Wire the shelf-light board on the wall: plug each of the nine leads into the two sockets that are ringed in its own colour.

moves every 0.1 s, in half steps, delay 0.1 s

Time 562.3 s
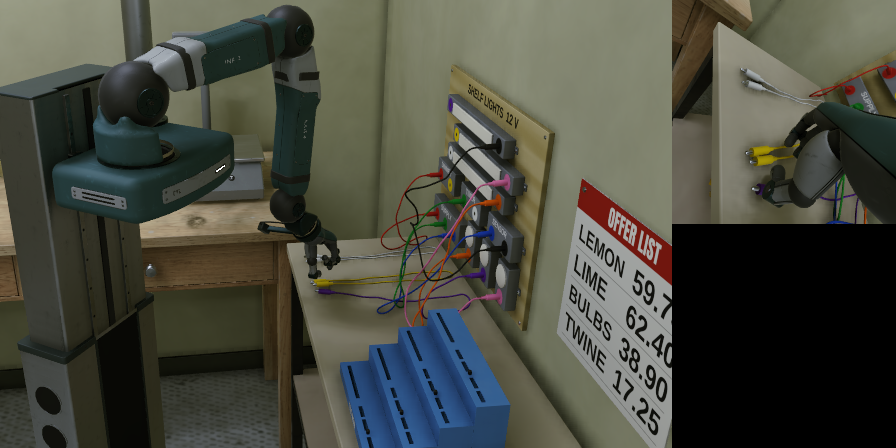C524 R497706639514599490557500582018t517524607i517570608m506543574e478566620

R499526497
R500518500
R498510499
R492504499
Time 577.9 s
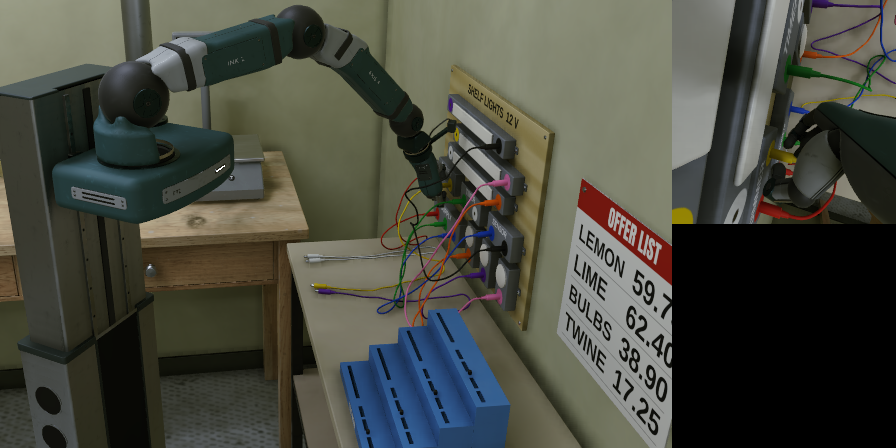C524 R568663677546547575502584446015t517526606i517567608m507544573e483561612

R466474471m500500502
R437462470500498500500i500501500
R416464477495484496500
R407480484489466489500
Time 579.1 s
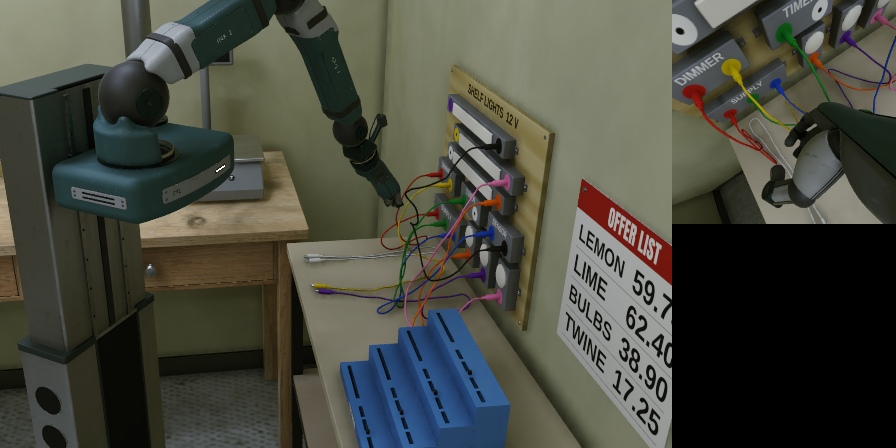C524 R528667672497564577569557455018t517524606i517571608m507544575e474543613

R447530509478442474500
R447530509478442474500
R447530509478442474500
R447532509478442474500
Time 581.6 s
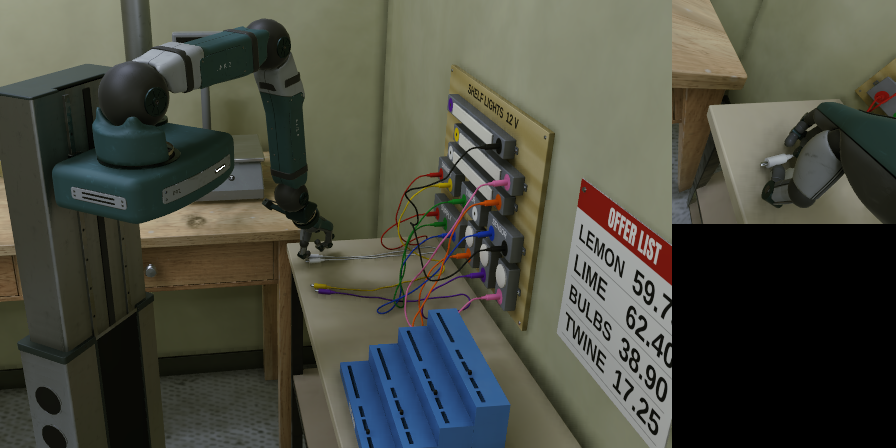C524 R491711675491599509571500571018t517524606i517571608m507544575e466574632

R500510500500500500500
hold
hold
Rt500501500i500499500
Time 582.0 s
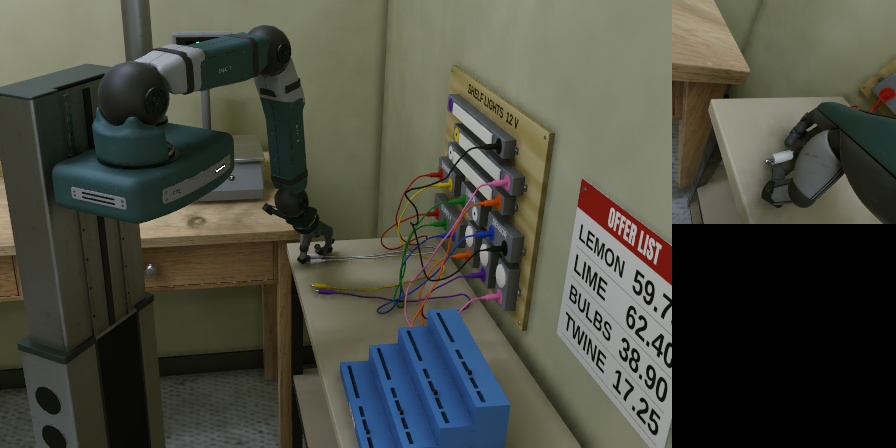C524 R491713675491599509571500571018t517524606i517571608m507544575e466575632

Rt501505500i501495500
hold
Rt500504500i500495500
Rt500502500i500495500
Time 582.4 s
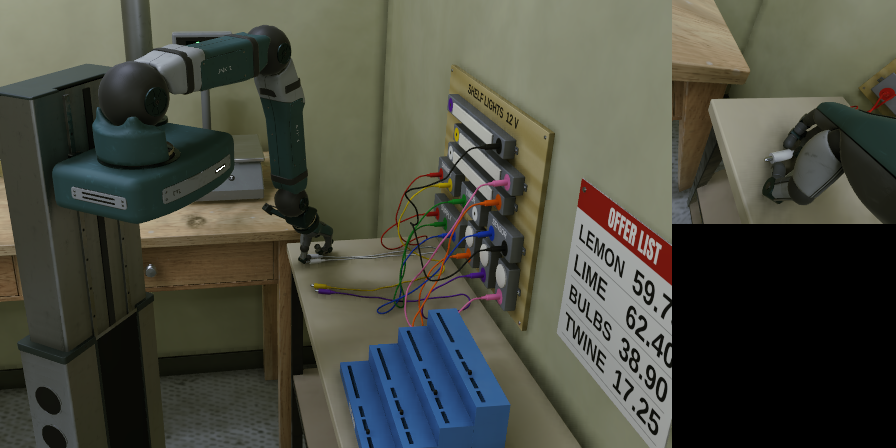C524 R491713675491599509571500571012t518528606i518566608m507544575e466575632

Ri501495500
Rt500497500i501495500
Ri501495500
Ri500495500
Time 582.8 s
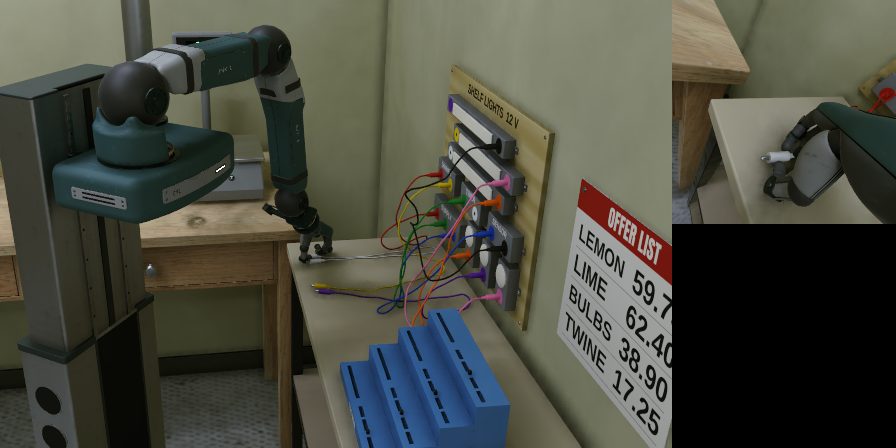C524 R491713675491599509571500571010t517527606i518560608m507544575e466575632

Ri500495500
Ri500495500
Ri501495500
Ri500499500
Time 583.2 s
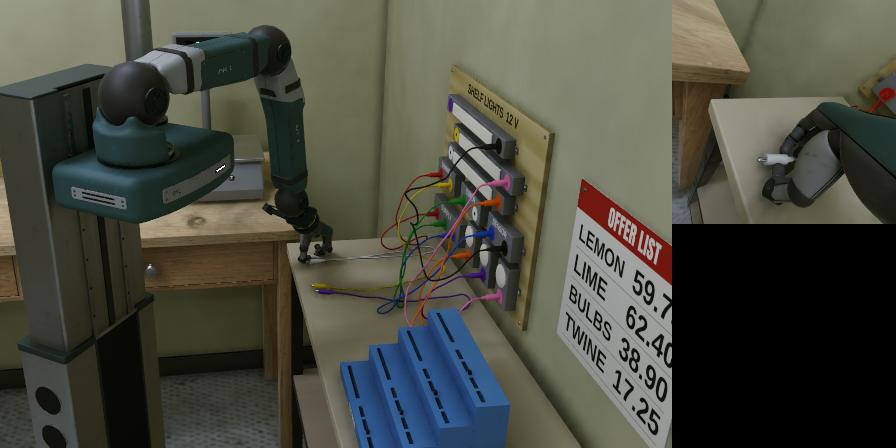C524 R491713675491599509571500571009t517525607i519555608m507544575e466575632

Rt500505499i501497498m500500498
Rt500508497i501494495m500500497
Rt501511496i502492494
Rt500507497m500500497
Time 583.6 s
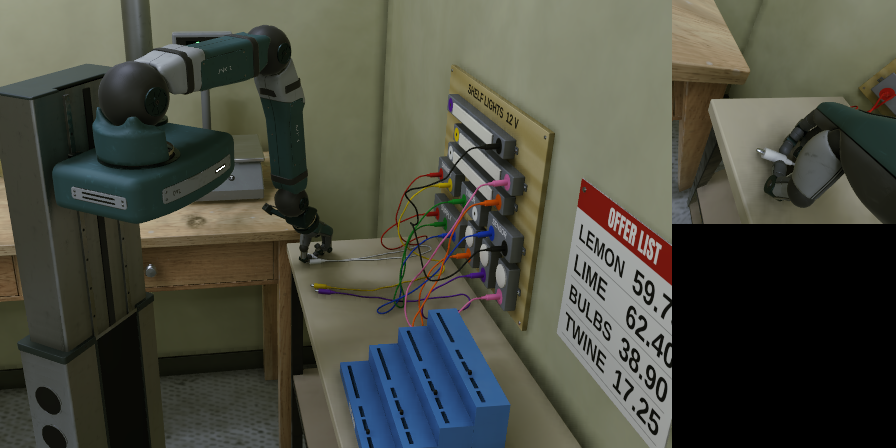C524 R491713675491599509571500571002t518531605i519553607m507544572e466575632

Rt500508497i501490495m500500497
Ri501489494m500500497
Rm500500497
Ri499489494m500500497
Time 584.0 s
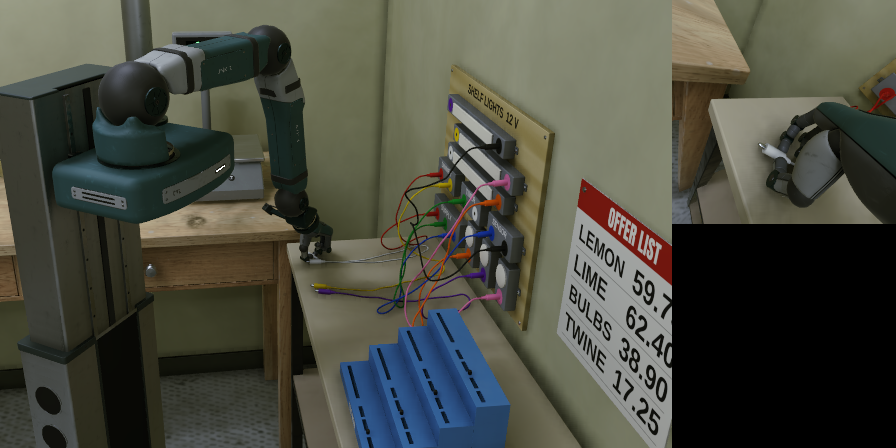C524 R491713675491599509571500571000t518534606i519554608m507544569e466575632

hold
Rt500504497i502490494m500500498
Rt500502499i500496498m499500500
Rt500499500i499500500m500500501
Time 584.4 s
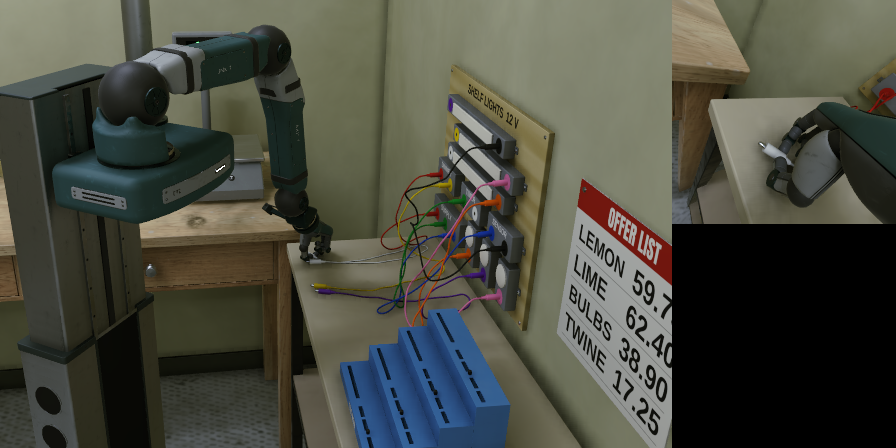C524 R491713675491599509571500571000t519534607i521554609m507544566e466575632

Rt500497501i498503500
Rt500495500i499504499
Rt499491501i498511498m500500503
Ri498510499m500500505
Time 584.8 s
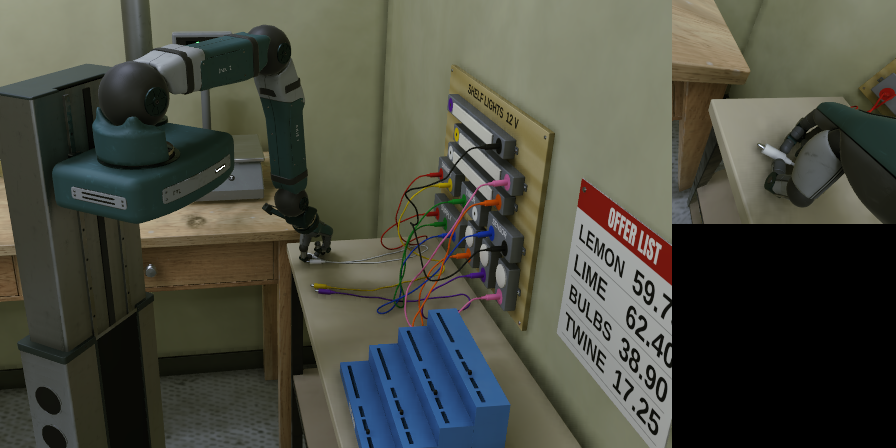C524 R491713675491599508571500571008t519528607i518559608m507544568e466575632

Rt499499500i499506500m500500505
Ri500501500m500500504
hold
Rt500502499
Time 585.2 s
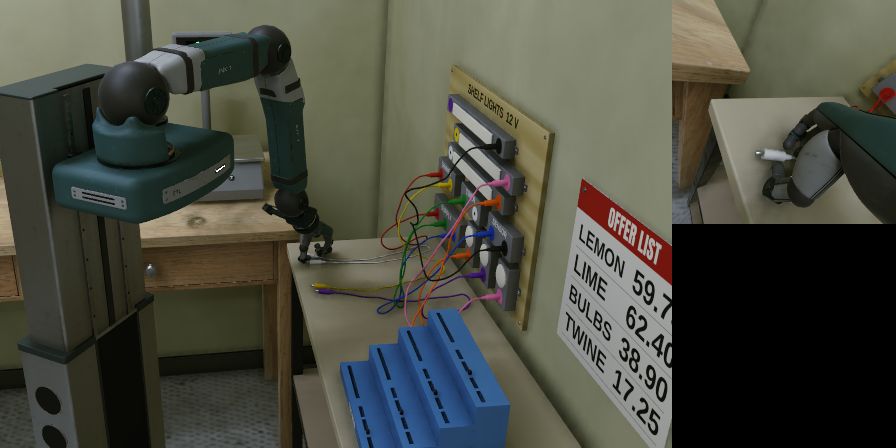C524 R491713675491599509571500571013t518527607i517565608m507543573e466575632

hold
hold
hold
hold
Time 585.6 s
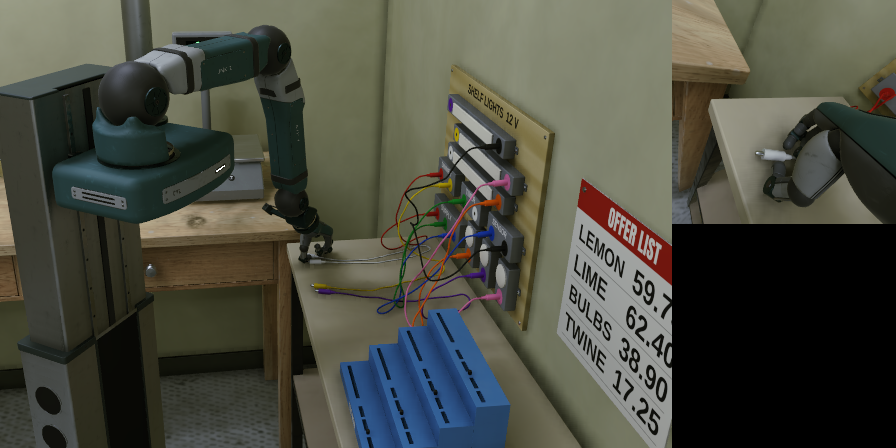C524 R491713675491599509571500571011t518528606i518565608m507544574e466575632

hold
R495500502500498500500
R488500504
R486500503500496500500t500501500
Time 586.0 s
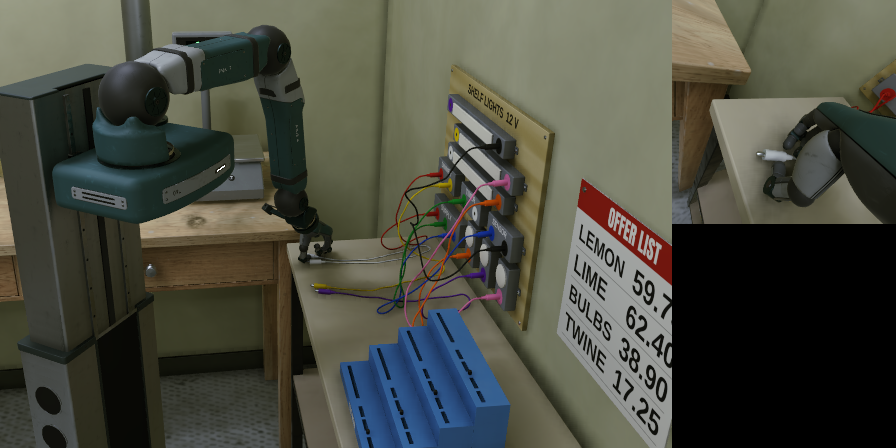C524 R490713676491599508570500571011t518528606i518565608m507544574e466575632

R488500504
R492500503
hold
hold
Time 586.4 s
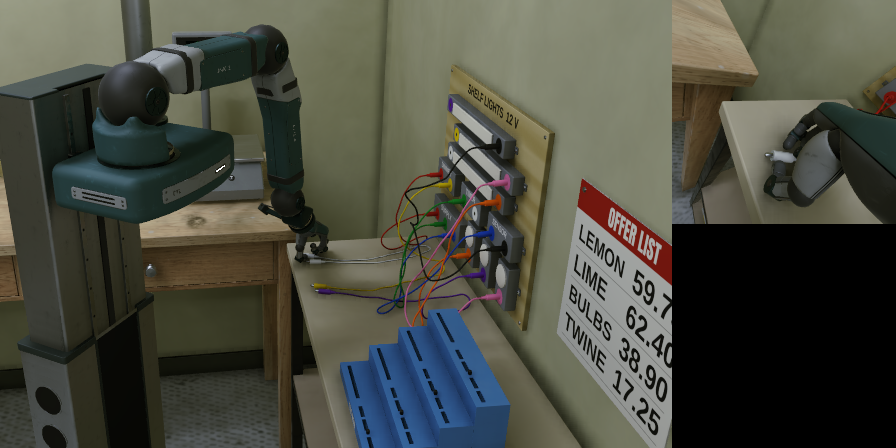C524 R488713676491599508569500572011t518529606i518565608m507544574e465575633

hold
Rt500504500i501495500
hold
Rt500504500i501495500
Ri500495500
Rt500502500i500495500
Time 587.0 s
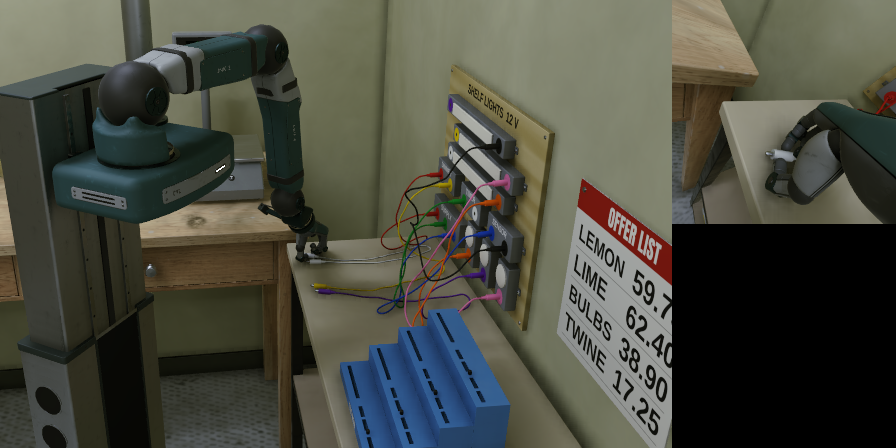C524 R488713676491599508569500572004t518533607i519560608m507544574e465575633

Rt500499499i500499499
Rt500502497i500497497m500500498
Rt500506496i501495496m500500497
Rt501507497i501494497m500500497
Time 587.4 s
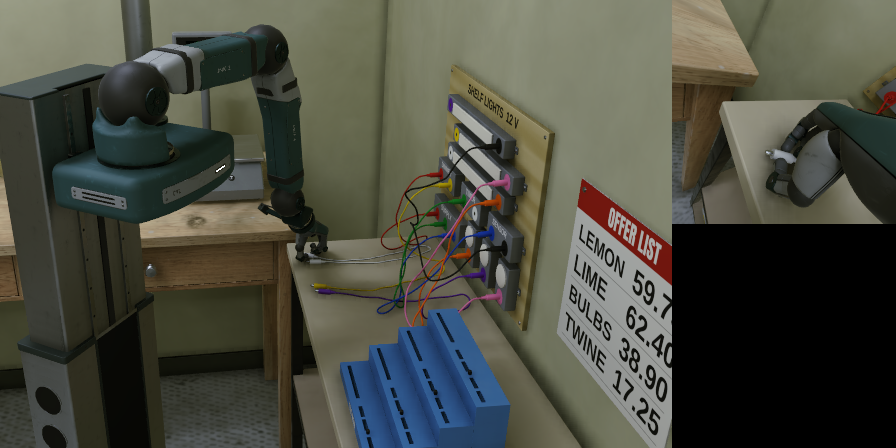C524 R488713676491599508569500572002t518534605i519557606m507544572e465575633

Rt501507498i501493498m500500497
Rm500500497
Rt500507497i501493497m500500497
Rt500508497i501492496m500500497
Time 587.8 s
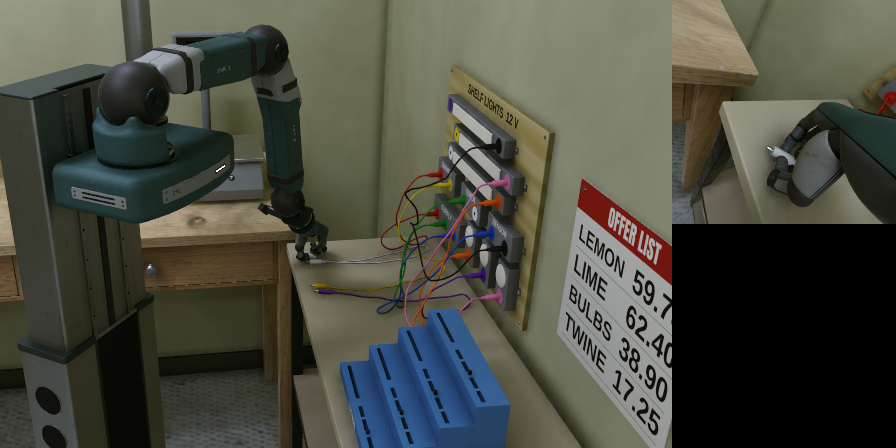C524 R488713676491599508569500572000t518535605i519557607m507544568e465575633

Rm500500497
Rm500500497
hold
Ri502492496m500501498
R500494500502502501500
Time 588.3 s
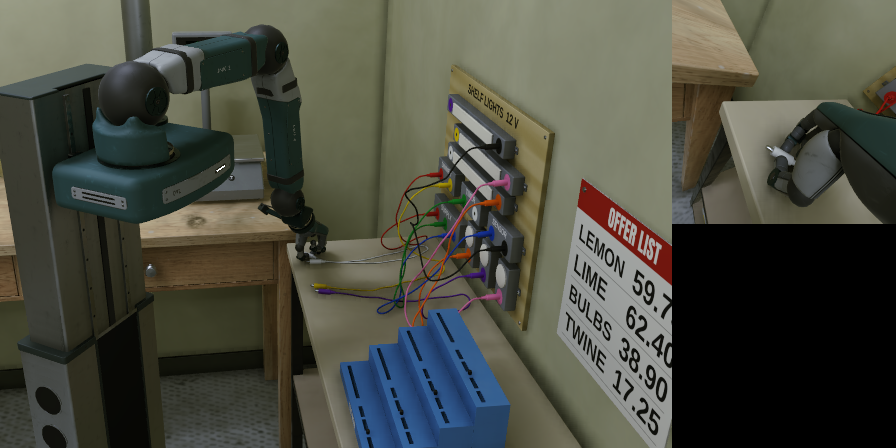C524 R488713676491599508569500572000t518535606i518557608m507544565e465575633

R500482504506508502500
R502474512514518508500
R500482522524530514500
R500496526532540522500
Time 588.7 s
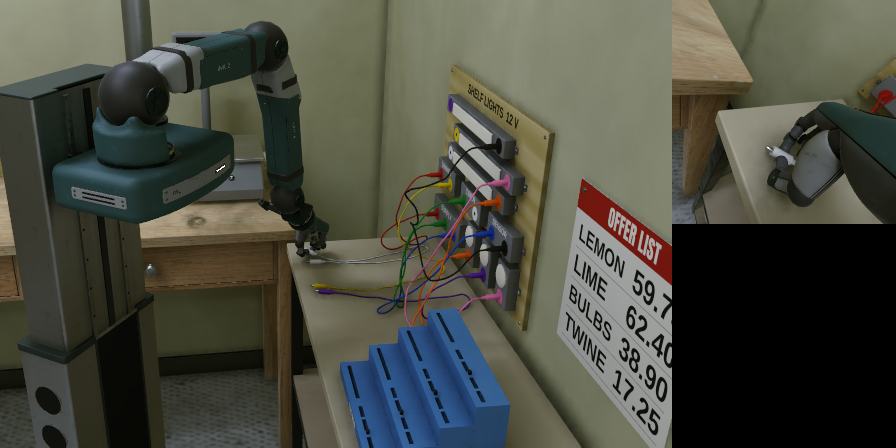C524 R488709678488598516575498566000t518535606i520556608m507545564e464573633

R501502530538544524500
R501504529540542525500
R499510523533532520500
R500514517528524516500
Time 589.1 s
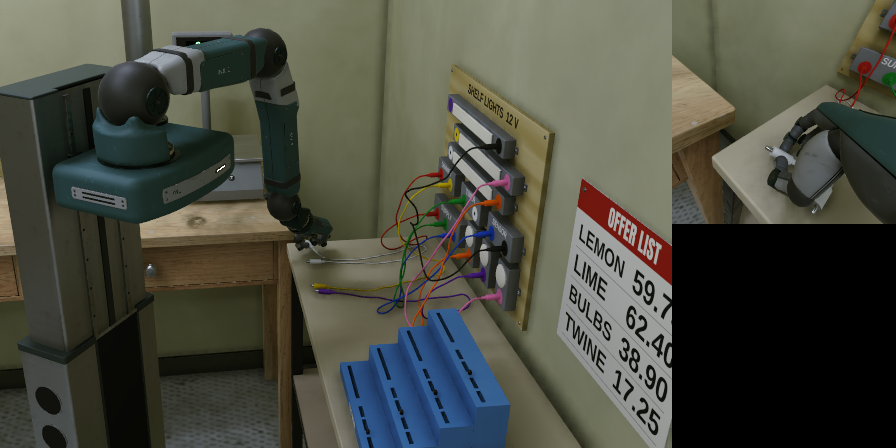C524 R488709685481587545591499540000t518535606i520556608m507545564e464580634

R499518513530522512500
R499518508530520510500
R500512504526514506500
R501508503517510505500
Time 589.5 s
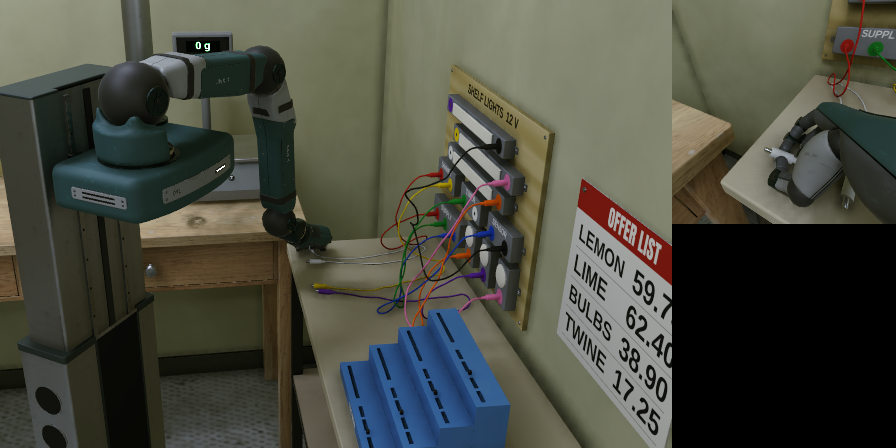C524 R488712689482575564596500527000t517535606i520556608m507545564e463589634

hold
hold
hold
Rt503514492i502487491
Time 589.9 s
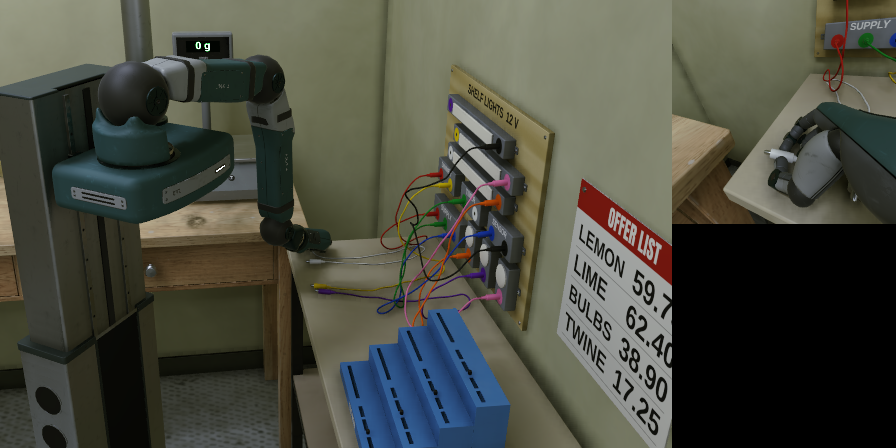C524 R488712689483571569597501524001t517535606i520556608m507545564e463590634

Rt503522486i503480485
Rt504523485i505479484
Rt503524484i505478484m500500499
hold
